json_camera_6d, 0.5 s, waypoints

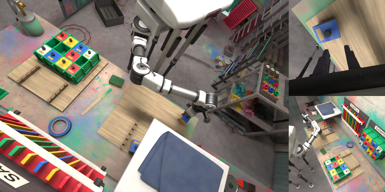R 263 104 835, -23 35 91, -73 56 -40, 35. Base. Camera 1753, 22 -35 -91
{"arm": {"position": [0.263, 0.104, 0.835], "rotation": [0.646, 0.752, -0.128, -0.729, 0.558, -0.397], "gripper": 0.035}, "base": [0.000, 0.000, 0.000]}

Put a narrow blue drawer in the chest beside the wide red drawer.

{"arm": {"position": [0.298, 0.129, 0.834], "rotation": [0.694, 0.712, -0.107, -0.684, 0.606, -0.407], "gripper": 0.035}, "base": [0.000, 0.000, 0.000]}
